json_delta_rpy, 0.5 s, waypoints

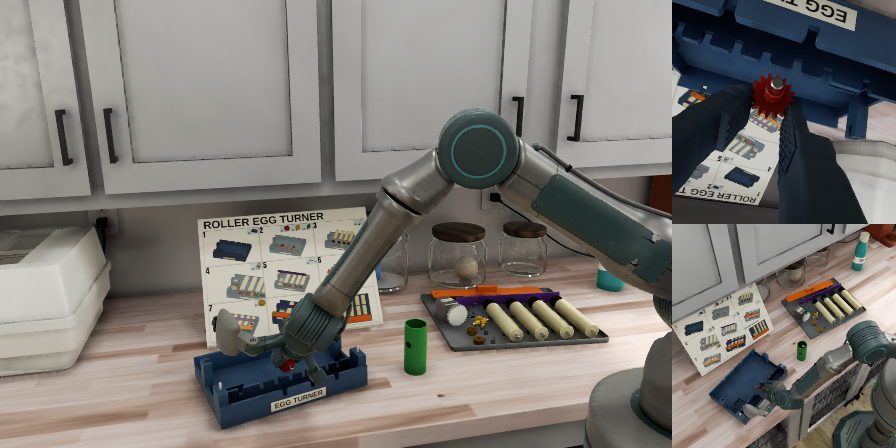R 611 420 105, 76 -7 -64, 9 100 0, 28. Base. Camera -284 816 648, 83 -50 -26, -52 -85 -2

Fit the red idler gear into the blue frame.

{"arm": {"position": {"x": 2.5, "y": 19.5, "z": -22.0}, "rotation": {"roll": 0.3, "pitch": -0.1, "yaw": 0.5}, "grip": 0.00}, "base": {"forward": 0.1, "left": -0.1, "turn_left": 0.0}}
